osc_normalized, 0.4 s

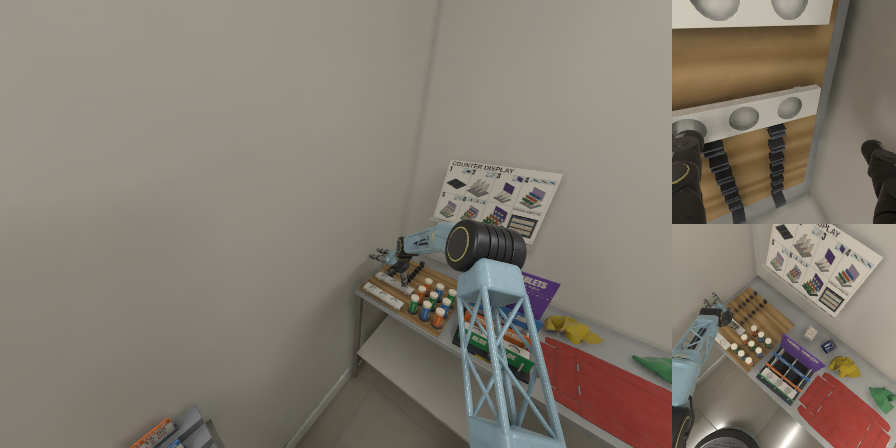R 1001 75 94, 48 13 -87, 53 74 41, 152, tips 0 -93 176, 30 124 157, 0 90 178, -30 122 159. Base. Camera 31 218 854, 88 14 -46, 16 -99 0

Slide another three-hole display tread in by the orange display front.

[0.004, 0.000, -0.101, 0.000, 0.000, 0.000, -1.00, 0.000, 0.000, 0.000, 0.000, 0.000, 0.000, 0.000, 0.000, 0.000, 0.000, 0.000, 0.000, 0.000, 0.000, 0.000]
